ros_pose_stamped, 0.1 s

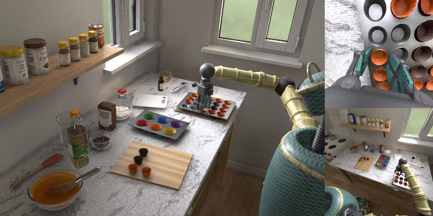R 711 -370 59, 1 0 -100, -20 -98 0, 52. Base. Camera 18 1096 913, 49 -73 -48, -82 -57 4
pose: {position: {x: 0.7107, y: -0.3698, z: 0.0591}, orientation: {x: -0.995, y: 0.101, z: -0.003, w: 0.001}}
gripper: {position: 0.0519}
base: {forward: 0.0000, left: 0.0000, turn_left: 0.000}

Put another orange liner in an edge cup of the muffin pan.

pose: {position: {x: 0.7097, y: -0.3647, z: 0.0705}, orientation: {x: -0.995, y: 0.101, z: -0.003, w: 0.001}}
